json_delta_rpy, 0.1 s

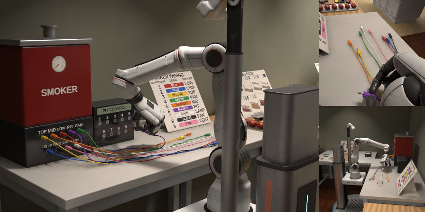R 537 -40 58, 45 -14 -88, -62 -76 -19, 0, tips 25 52 155, 27 79 157, 10 64 89, -14 61 80, -31 60 73. Base. Camera -844 1197 522, 71 -68 -18, -69 -72 0

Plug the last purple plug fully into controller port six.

{"arm": {"position": {"x": 4.4, "y": 21.4, "z": 0.4}, "rotation": {"roll": 0.9, "pitch": -1.2, "yaw": 5.1}}}
